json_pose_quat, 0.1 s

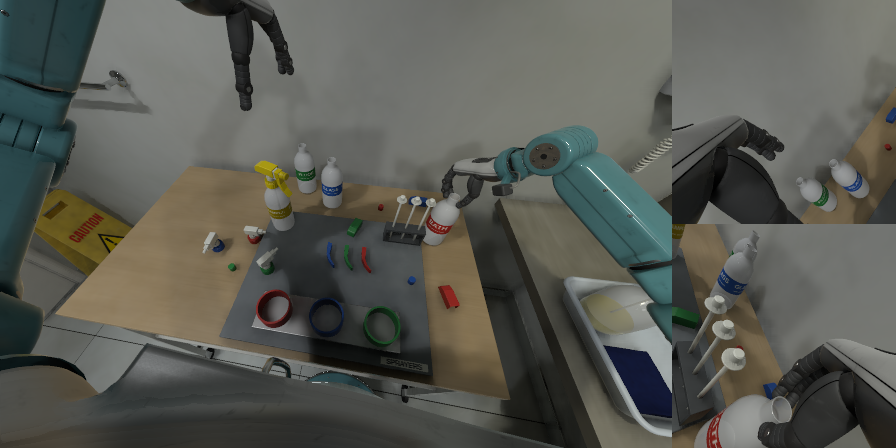R 582 -197 994, 0 0 -100, 81 59 0, 25, tips 16 26 124, 21 66 125, 4 66 125. L 496 200 1257, 10 -3 -99, -97 22 -11, 96, tips 15 12 123, 21 -106 124, 4 -106 125. Base. Camera 129 15 1397, 61 12 -78, 20 -98 0
{"right": {"position": [0.582, -0.197, 0.994], "rotation": [0.002, 0.455, 0.891, 0.001], "gripper": 0.025, "thumb": [0.016, 0.026, 0.124], "index": [0.021, 0.066, 0.125], "middle": [0.004, 0.066, 0.125]}, "left": {"position": [0.496, 0.200, 1.257], "rotation": [0.028, -0.624, 0.780, -0.045], "gripper": 0.096, "thumb": [0.015, 0.012, 0.123], "index": [0.021, -0.106, 0.124], "middle": [0.004, -0.106, 0.125]}, "base": [0.000, 0.000, 0.000]}

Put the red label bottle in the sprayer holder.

{"right": {"gripper": 0.018, "thumb": [0.016, 0.030, 0.124], "index": [0.021, 0.062, 0.125], "middle": [0.004, 0.062, 0.125]}}
